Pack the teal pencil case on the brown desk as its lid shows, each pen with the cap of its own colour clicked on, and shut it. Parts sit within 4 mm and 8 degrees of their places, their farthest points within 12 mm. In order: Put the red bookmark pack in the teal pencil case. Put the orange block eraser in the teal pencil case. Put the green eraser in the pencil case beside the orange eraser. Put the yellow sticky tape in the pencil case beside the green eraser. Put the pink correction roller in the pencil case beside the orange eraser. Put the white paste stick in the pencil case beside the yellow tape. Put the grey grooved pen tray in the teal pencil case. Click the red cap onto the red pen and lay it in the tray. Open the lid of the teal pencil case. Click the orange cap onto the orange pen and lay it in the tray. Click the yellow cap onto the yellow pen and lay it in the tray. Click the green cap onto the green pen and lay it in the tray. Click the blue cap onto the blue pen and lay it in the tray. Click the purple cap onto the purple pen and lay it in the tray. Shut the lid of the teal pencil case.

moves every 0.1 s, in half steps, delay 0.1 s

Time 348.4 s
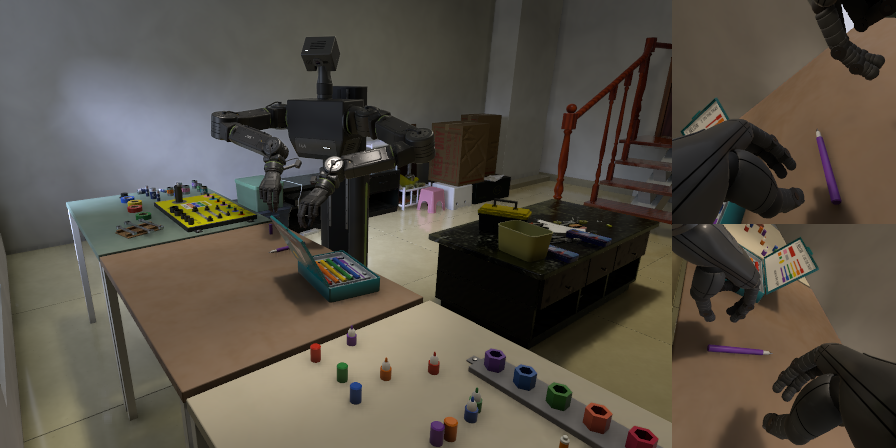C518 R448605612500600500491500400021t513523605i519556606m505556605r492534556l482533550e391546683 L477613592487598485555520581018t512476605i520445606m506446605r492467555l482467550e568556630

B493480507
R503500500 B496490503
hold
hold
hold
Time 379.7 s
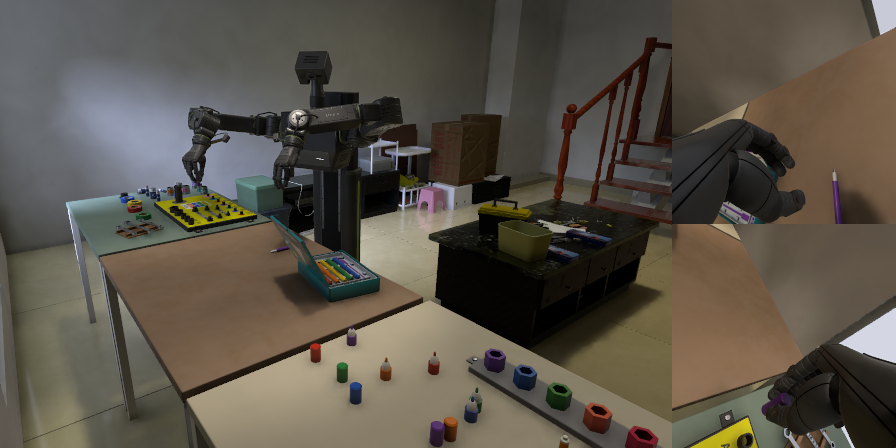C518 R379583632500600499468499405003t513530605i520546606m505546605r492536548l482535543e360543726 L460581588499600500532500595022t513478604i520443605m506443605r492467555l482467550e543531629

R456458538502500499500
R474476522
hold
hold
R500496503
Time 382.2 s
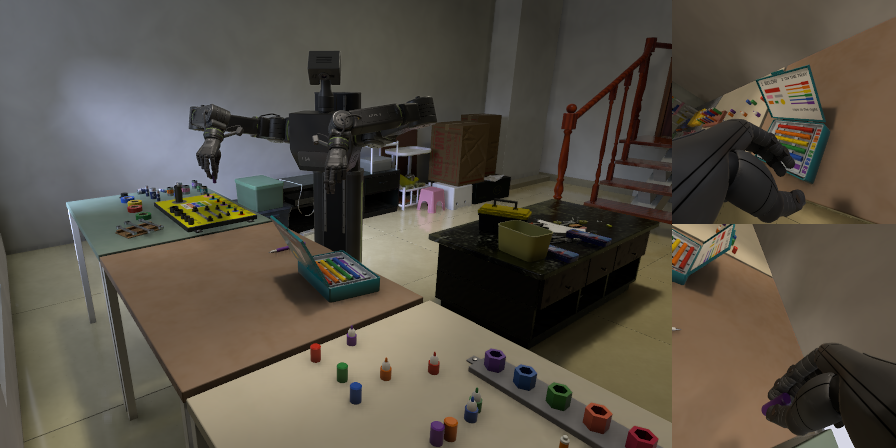C518 R402578607500600500487500401003t513530605i520546606m505546605r492536548l482535543e369542697 L498581577499600500513500599022t513478604i520443605m506443605r492467555l482467550e571531633

R499512493 L490510503500494500500
R495528485 L475522505500484500500
R491556471 L453544506500472500500
R486582459 L431564506500458500500e398492467
R481606445 L412584508500446500500e355484467
R479622436 L397598509500438500500e321484472
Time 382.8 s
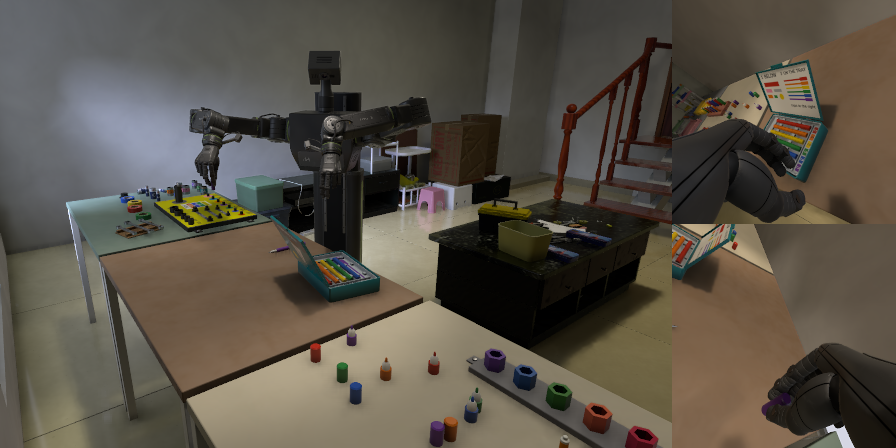C518 R401587602500600500487500401003t513530605i520546606m505546605r492536548l482535543e371546693 L491589578499600501497499600022t513478604i520443605m506443605r492467555l482467550e557530628

R479620436 L389604512499432498500e303510480
R482610442 L387604510499430498500e304540490
R486588454 L396596511497434500500
R491564468 L407586512498442501500
R497536481 L428568512498456501500e378566515
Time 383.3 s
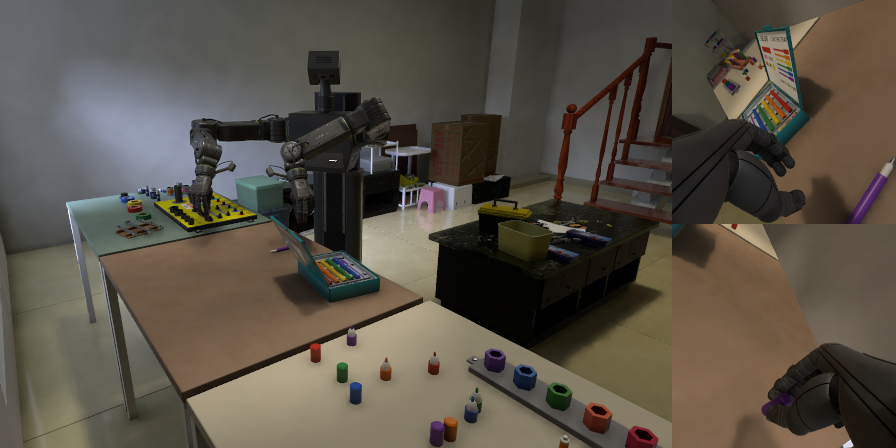C518 R397608590501600501487501401003t513530605i520546606m505546605r492536548l482535543e376555684 L470609579500600501454499589022t513478604i520443605m506443605r492467555l482467550e522537626

R499518493 L448550510498468501500e406546520
R502504499498498501500 L470528508498482501500
hold
hold
hold
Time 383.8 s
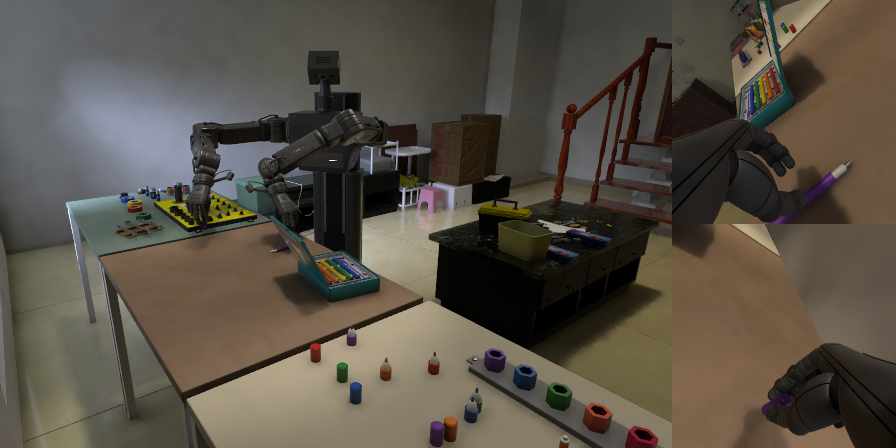C518 R397612589500600500488500401003t513530605i520546606m505546605r492536548l482535543e376556683 L461617580500600500439500579022t513478604i520443605m506443605r492467555l482467550e510542628

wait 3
L503498500
L504498499
hold
L506500500
hold
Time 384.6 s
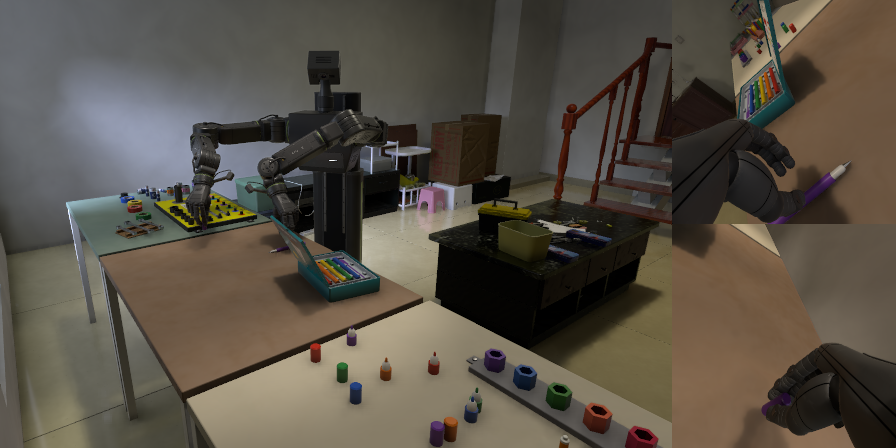C518 R397612589500600500488500401003t513530605i520546606m505546605r492536548l482535543e376556683 L461617580500600500439500579022t513478604i520443605m506443605r492467555l482467550e510542628

hold
hold
L501512502
L504528502
L504548502
L504560502
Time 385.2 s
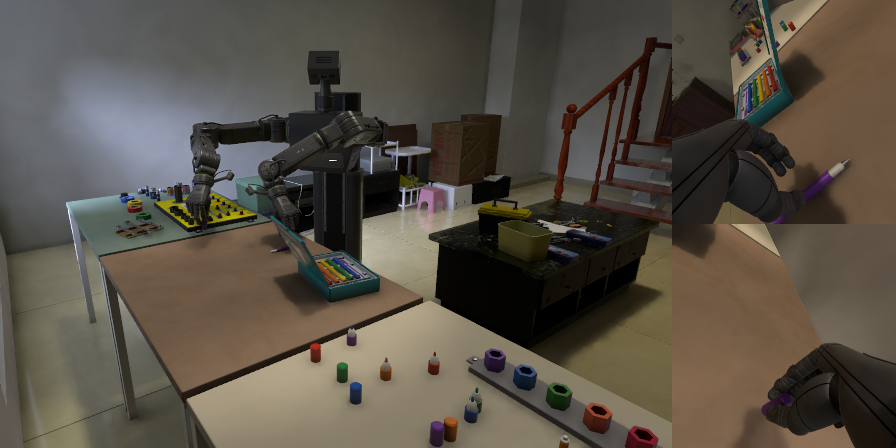C518 R397612589500600500488500401003t513530605i520546606m505546605r492536548l482535543e376556683 L461622580500600500439500579022t513478604i520443605m506443605r492467555l482467550e510544628

L503558500
L501546502e493546498
L501528502e496534498
Le499522498
hold
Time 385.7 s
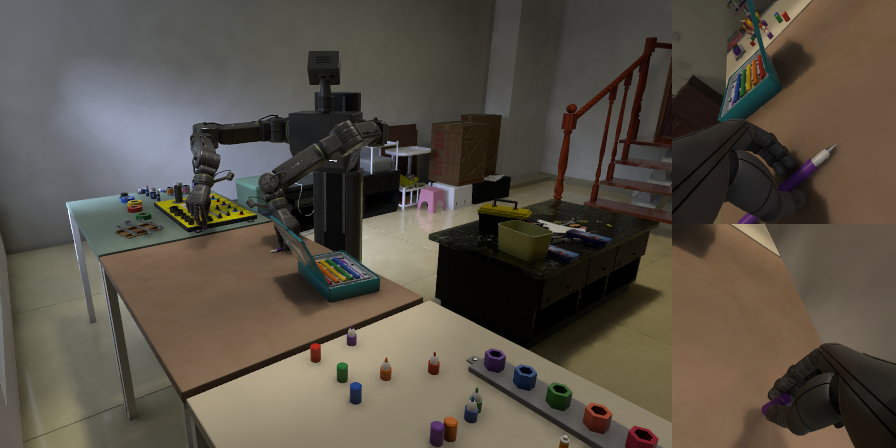C518 R397612589500600500488500401003t513530605i520546606m505546605r492536548l482535543e376556683 L461629580500600500439500579022t513478604i520443605m506443605r492467555l482467550e509551628

hold
hold
Lt500496500i500503500m500505500
hold
Lt500496500i500503500m500505500
Lt500496500i500503500m500505500
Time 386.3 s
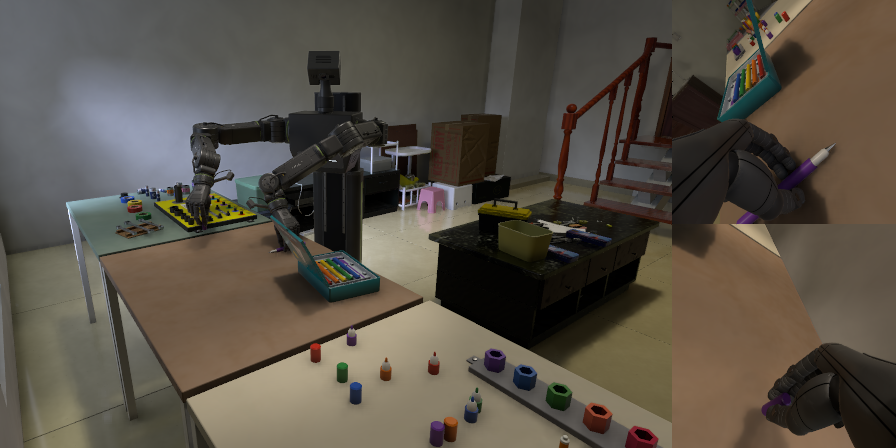C518 R397612589500600500488500401003t513530605i520546606m505546605r492536548l482535543e376556683 L461629580500600500439500579015t513475604i520447605m506448605r492467555l482467550e509551627

Lt500496500i500503500m500505500
Lt500495500i500503500m500505500
Lt500495500i500503501m500505500
Lt500499500i500503501m499500500
Li500505500
